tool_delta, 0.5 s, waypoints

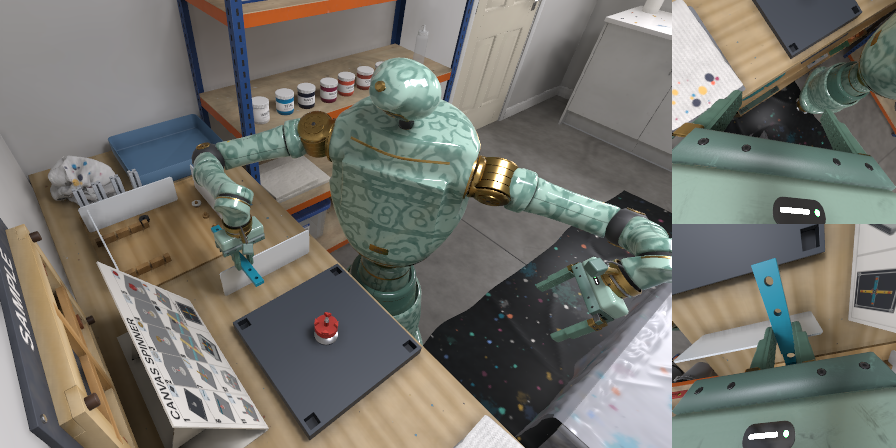R -204 799 695, 0 100 0, -79 0 -61, 23. L 463 660 472, -55 83 8, 13 -1 99, 110. Base. Camera 934, 3 68 73, 100 -4 0

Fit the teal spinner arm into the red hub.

R699461496500500500493 L500500500500500500500
